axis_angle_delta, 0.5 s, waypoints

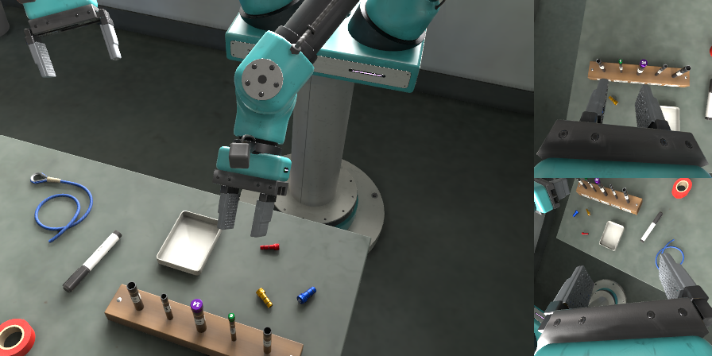R 634 -282 319, 48 42 -77, 51 -85 -14, 94. L 775 24 201, 75 4 -66, -8 -99 -14, 41. Camera 1173 179 788, -63 -19 -75, -29 96 0

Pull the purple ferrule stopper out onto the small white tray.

right position: 0.0 0.0 0.0; rotation: 0.84 0.19 0.51 0.1
left position: 7.2 -4.6 -5.0; rotation: -0.49 0.60 0.63 17.3
